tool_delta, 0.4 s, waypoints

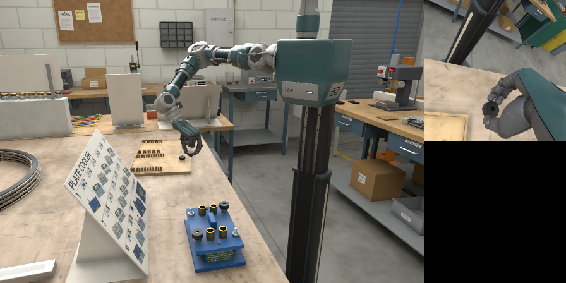R -90 436 1167, -1 100 -2, 95 1 -30, 23, tips 15 26 124, 24 63 125, 7 65 125, -10 42 59, -22 41 53. Base. Camera 545, 0 32 95, 100 0 0

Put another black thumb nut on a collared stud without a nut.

R379582483500499507486t500506499i499497499m500498499r501499501l500500500 B500500500
